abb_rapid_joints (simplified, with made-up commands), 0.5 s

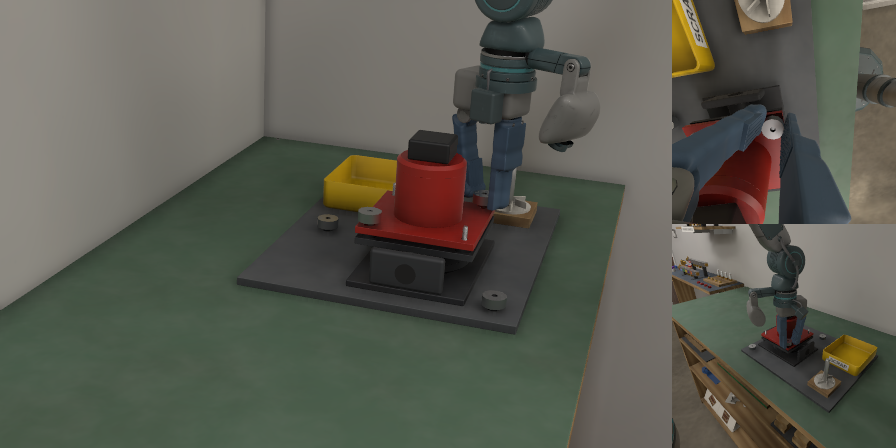R joints -3 35 112 1 33 -78, 532 32 89, -1 1 -100, -99 16 1, 24. Torso joints 256. Camera 40 1086 488, 53 -77 -36, -82 -58 4
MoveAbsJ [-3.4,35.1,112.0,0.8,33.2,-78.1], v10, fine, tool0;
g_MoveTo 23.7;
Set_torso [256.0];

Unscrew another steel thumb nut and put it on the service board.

MoveAbsJ [-2.9,34.9,112.4,0.3,32.5,-105.0], v20, fine, tool0;
g_MoveTo 38.7;
